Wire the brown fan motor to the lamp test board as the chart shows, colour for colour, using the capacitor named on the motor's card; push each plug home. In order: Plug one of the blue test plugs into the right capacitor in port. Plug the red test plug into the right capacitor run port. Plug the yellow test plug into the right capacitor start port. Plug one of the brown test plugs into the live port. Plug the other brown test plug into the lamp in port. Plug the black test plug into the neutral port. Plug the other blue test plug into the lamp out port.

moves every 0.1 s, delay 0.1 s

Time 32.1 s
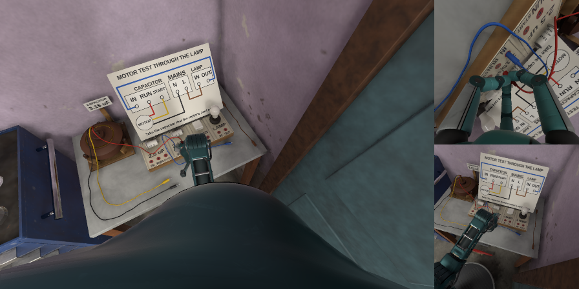C561 R463687353453564561457423548000t500500645i510506650m490506650e496645263

R500505500500500499500
R500505500
R500504500
R500505499
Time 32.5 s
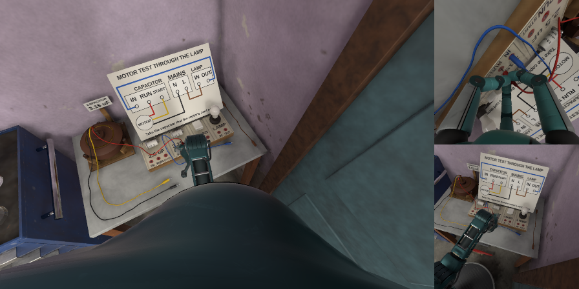C561 R463689353454565561456424547000t500500645i510506650m490506650e496645263

hold
hold
hold
R500506500
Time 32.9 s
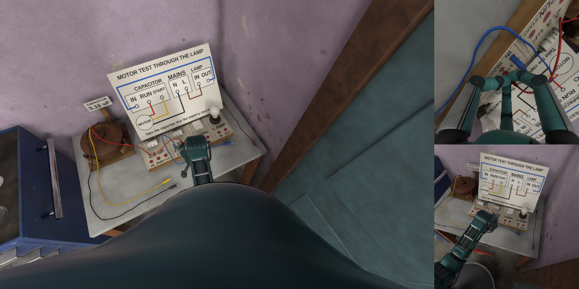C561 R463689354454564561456424547000t500500645i510506650m490506650e496645263

R500509500
R500510499499500500500
R500512499
R500513499
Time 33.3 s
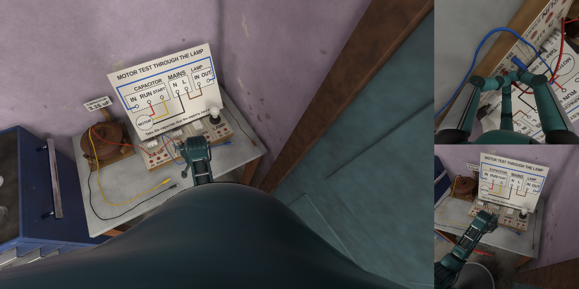C561 R463691354454564561456423547000t500500645i510506650m490506650e496645263

R500513499
R500513499
R500510499
hold
